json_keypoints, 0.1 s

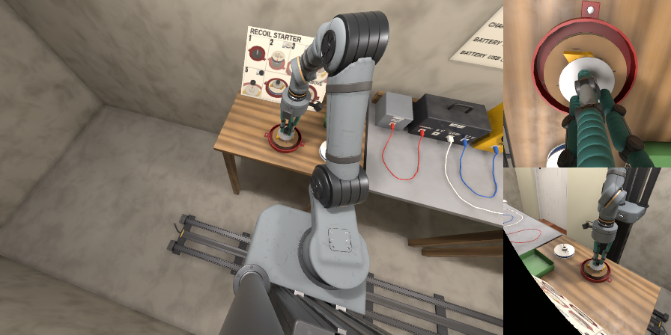R 529 186 880, 0 0 -100, 67 74 0, 26. Base. Camera -1 187 1561, 41 12 -90, 29 -96 0
{"arm": {"points": [529.7, 185.7, 999.7, 514.1, 168.6, 879.7, 544.8, 202.5, 879.6]}, "base": [0.0, 0.0, 0.000]}

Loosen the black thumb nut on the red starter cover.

{"arm": {"points": [528.6, 185.5, 1000.7, 525.7, 175.6, 880.7, 531.4, 194.9, 880.7]}, "base": [0.0, -0.3, 0.000]}
